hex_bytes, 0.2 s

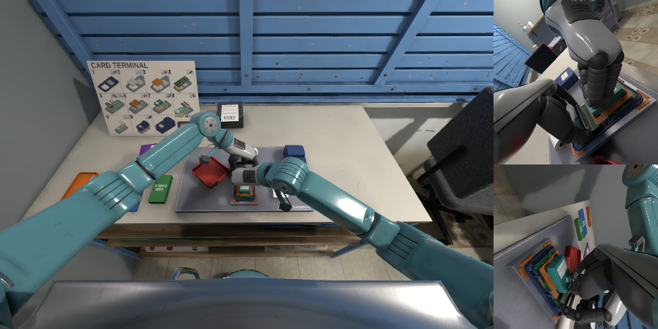R -9 516 321, -2 81 59, -100 -2 -1, 1, tips 14 36 124, 16 59 125, 7 44 72. L -8 532 365, 1 100 0, -100 1 -1, 35, tips 15 -12 124, 15 -79 126, 6 -45 63. Base. Head 0 54. Camera 599, 0 81 58, 100 0 0

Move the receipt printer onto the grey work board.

800800800800800800F828008008008008008008017FF812800800800800800800CC28008008008047F3801800800800800800800800800
